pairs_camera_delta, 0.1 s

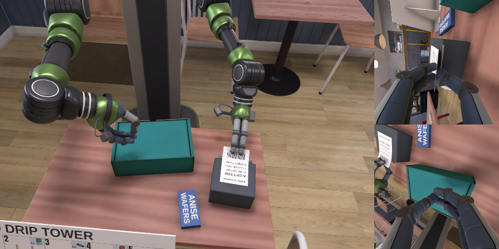R -151 30 738, 38 51 77, -87 49 11, 0, tips 0 -5 144, 12 3 146, -12 3 146. L 146 75 814, -18 90 -39, 3 40 91, 0, tips 0 6 144, 12 -7 146, -12 -7 146. Base. Camera 742, 2 -67 -74

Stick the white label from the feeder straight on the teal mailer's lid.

R: position x=+0 y=-1 z=+0 grip=+1 thumb thumb_x=+0 thumb_y=+0 thumb_z=+0 index index_x=+0 index_y=-1 index_z=+0 middle middle_x=+0 middle_y=-1 middle_z=+0 | L: position x=+1 y=-30 z=-23 thumb thumb_x=+0 thumb_y=-7 thumb_z=-3 index index_x=+0 index_y=+6 index_z=-3 middle middle_x=+0 middle_y=+8 middle_z=-3 | base forward=+0 left=+0 turn_left=+0.0
